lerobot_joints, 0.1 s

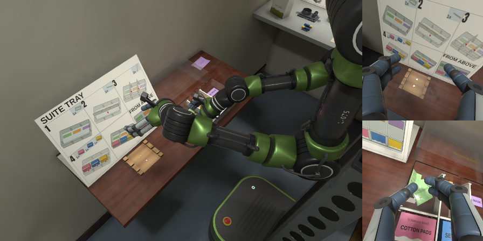R joints -46 0 82 13 -39 88, 481 107 69, 73 0 -68, 29 -90 31, 16, tips 0 -18 145, 12 12 145, -12 18 146. L joints 30 -16 116 52 -69 55, 508 354 220, 72 26 -64, 34 -94 0, 82, tips 0 50 145, 12 -49 146, -12 -49 147. Torso joints 817. Base. Camera 56 664 895, 40 -47 -79, -74 -67 2
{"right_j1.pos": -45.6, "right_j2.pos": -0.3, "right_j3.pos": 81.7, "right_j4.pos": 12.9, "right_j5.pos": -39.1, "right_j6.pos": 88.1, "right_grip.pos": 12, "right_thumb_x.pos": 0.0, "right_thumb_y.pos": -18.1, "right_thumb_z.pos": 145.1, "right_index_x.pos": 11.5, "right_index_y.pos": 11.7, "right_index_z.pos": 145.5, "right_middle_x.pos": -11.5, "right_middle_y.pos": 17.7, "right_middle_z.pos": 146.3, "left_j1.pos": 30.3, "left_j2.pos": -15.6, "left_j3.pos": 116.4, "left_j4.pos": 52.4, "left_j5.pos": -68.7, "left_j6.pos": 55.1, "left_grip.pos": 65, "left_thumb_x.pos": 0.0, "left_thumb_y.pos": 50.2, "left_thumb_z.pos": 145.1, "left_index_x.pos": 11.5, "left_index_y.pos": -48.6, "left_index_z.pos": 146.4, "left_middle_x.pos": -11.5, "left_middle_y.pos": -49.1, "left_middle_z.pos": 146.7, "t1.pos": 816.5, "forward.pos": 0.0, "left.pos": 0.0, "turn_left.pos": 0.0}

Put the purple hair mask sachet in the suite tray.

{"right_j1.pos": -42.3, "right_j2.pos": -2.6, "right_j3.pos": 91.3, "right_j4.pos": 14.6, "right_j5.pos": -46.1, "right_j6.pos": 86.3, "right_grip.pos": 20, "right_thumb_x.pos": 0.0, "right_thumb_y.pos": -21.1, "right_thumb_z.pos": 145.2, "right_index_x.pos": 11.5, "right_index_y.pos": 19.2, "right_index_z.pos": 146.5, "right_middle_x.pos": -11.5, "right_middle_y.pos": 19.7, "right_middle_z.pos": 146.3, "left_j1.pos": 30.2, "left_j2.pos": -15.6, "left_j3.pos": 116.4, "left_j4.pos": 52.4, "left_j5.pos": -68.7, "left_j6.pos": 55.1, "left_grip.pos": 65, "left_thumb_x.pos": 0.0, "left_thumb_y.pos": 49.9, "left_thumb_z.pos": 145.1, "left_index_x.pos": 11.5, "left_index_y.pos": -48.8, "left_index_z.pos": 146.4, "left_middle_x.pos": -11.5, "left_middle_y.pos": -48.8, "left_middle_z.pos": 146.7, "t1.pos": 816.5, "forward.pos": 0.1, "left.pos": 0.0, "turn_left.pos": 0.0}
